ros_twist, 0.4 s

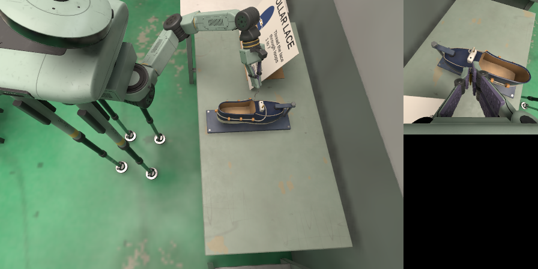R 706 117 213, 36 -54 -76, -82 -57 2, 5. Base. Camera 560 -453 1024, -5 35 -93, 99 15 0

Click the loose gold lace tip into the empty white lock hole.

twist: {linear: {x: 0.000, y: 0.000, z: 0.000}, angular: {x: 0.00, y: 0.00, z: 0.00}}
gripper: {position: 0.000}
cmd_vel: {linear: {x: 0.000, y: 0.000}, angular: {z: 0.000}}
